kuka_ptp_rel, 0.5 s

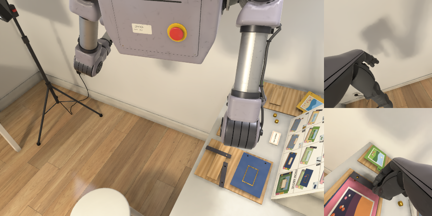R joints -40 2 106 -18 -27 28, 240 -305 784, 7 -1 -100, 97 -23 7, 2, tips 15 38 124, 21 53 125, 5 57 126, -12 43 56, -28 40 50. L joints 0 21 100 19 -62 4, 487 386 893, 0 0 -100, -100 0 0, 96, tips 15 12 123, 26 -105 124, 5 -106 125, -16 -106 122, -40 -102 103. Torso joints 644. Base. Camera -591 -180 1619, 65 23 -73, 28 -96 -5

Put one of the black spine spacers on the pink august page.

R: PTP_REL {A1 0.20, A2 0.10, A3 -0.38, A4 -0.06, A5 0.17, A6 0.17}
R: GRIP(0.0)
